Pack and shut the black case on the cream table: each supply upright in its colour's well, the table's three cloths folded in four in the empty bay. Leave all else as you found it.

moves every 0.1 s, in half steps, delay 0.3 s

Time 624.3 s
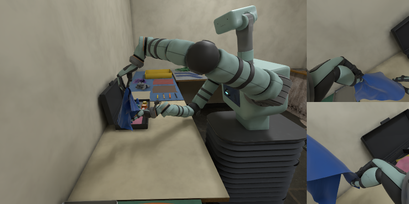C522 R467599437434521428426500568000t512532606i518542605m503541606e566616498 L469552423500600500597500525000t511463604i518458606m503458607e536514368

Rt503527488i497483492m501491495
hold
hold
Rm502493496
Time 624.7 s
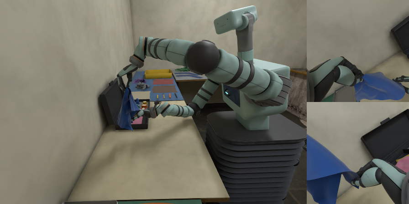C522 R467599437434521428426500568000t512534606i518541605m502540606e566616498 L469552423500600500597500525000t511463604i518458606m503458607e536514368

hold
hold
hold
hold
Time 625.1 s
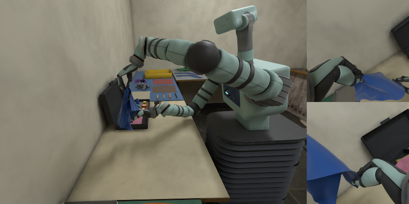C522 R467599437434521428426500568000t513534605i519541605m503538605e566616498 L469552423500600500597500525000t511463604i518458606m503458607e536514368

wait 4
R500492502502498498500 L502498498
R500488506508494496500 L500502494500502502500
R498480510514488495500e464476541 L498508490500504502500
R495472514520482491500 L497514486498504504500
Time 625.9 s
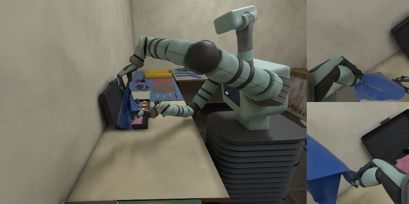C522 R467599437434521428426500568000t513534605i519541605m504538605e566616498 L469552423500600500597500525000t511463604i518458606m503458607e536514368

R493470516524480489500 L497516482498506504500
R495470516524480489500 L497516482500506504500
R495470514524480489500 L497516482500506504500
R495468514522480489500 L497516480500506504500
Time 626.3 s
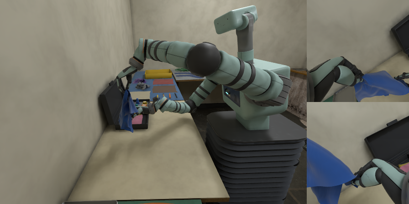C522 R466596439441531425421497561000t513534605i519541605m504538605e559612505 L468555421498600499597502523000t511463604i518458606m503458607e536516366

R495468514522480489500 L497516482500506504500
R493470514524480489500e457442530 L495516482500506504500
R494470512524480489500 L497514484500506504500
R496470512524482489500 L497516482500506504500
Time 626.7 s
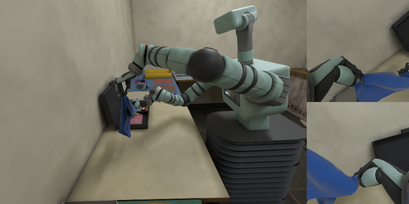C522 R465591442456549425412494548000t513535605i519541605m504538605e551603513 L467559417495600499598505518000t511463604i518458605m503458607e537519361

R498474508526484493500 L497514482500504504500
R498478504530486499500 L497516482500506504500
R496480502530488501500 L495514482500506504500
R496482500530488499500 L497516482498506504500
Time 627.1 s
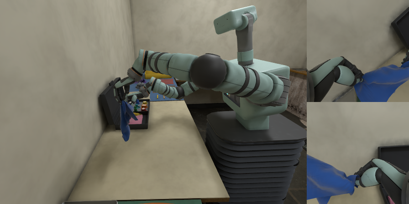C522 R463586445469564430406494535000t513535605i519541605m504538605e542591518 L465563414492600499599508514000t511463604i518458605m503458607e537522356

R498482500530488499500 L497516482498506504500
R498482500530488501500 L497516482500506504500
R498480500530486501500 L497514482500506506500
R498482502532486501500 L497516482500506504500
